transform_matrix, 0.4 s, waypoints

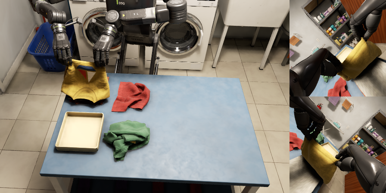R 587 -183 203, 32 15 -94, 84 42 35, 0, tips 12 47 123, 23 58 127, 2 53 129, -12 47 122, -27 49 109. L 567 -40 202, 35 -5 -94, -92 16 -35, 0, tips 19 -39 125, 22 -55 127, 5 -52 125, -13 -47 121, -28 -49 109. Base. Camera 1511 344 1034, -68 -11 -73, -18 98 2
right matrix: -0.448 0.836 0.317 0.587 0.894 0.423 0.150 -0.183 -0.009 0.350 -0.937 0.203; gripper: 0.000; thumb: 0.012 0.047 0.123; index: 0.023 0.058 0.127; middle: 0.002 0.053 0.129; ring: -0.012 0.047 0.122; little: -0.027 0.049 0.109
left matrix: -0.168 -0.923 0.345 0.567 -0.986 0.161 -0.049 -0.040 -0.010 -0.349 -0.937 0.202; gripper: 0.000; thumb: 0.019 -0.039 0.125; index: 0.022 -0.055 0.127; middle: 0.005 -0.052 0.125; ring: -0.013 -0.047 0.121; little: -0.028 -0.049 0.109
base: 0.000 0.000 0.000

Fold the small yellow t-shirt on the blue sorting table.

right matrix: -0.441 0.863 0.249 0.612 0.898 0.419 0.137 -0.178 0.014 0.283 -0.959 0.254; thumb: 0.022 0.088 0.096; index: 0.019 0.029 0.112; middle: 0.005 0.034 0.118
left matrix: -0.169 -0.945 0.278 0.591 -0.986 0.158 -0.059 -0.036 0.012 -0.284 -0.959 0.253; thumb: 0.022 -0.085 0.095; index: 0.018 -0.022 0.109; middle: 0.005 -0.041 0.118; ring: -0.013 -0.046 0.121
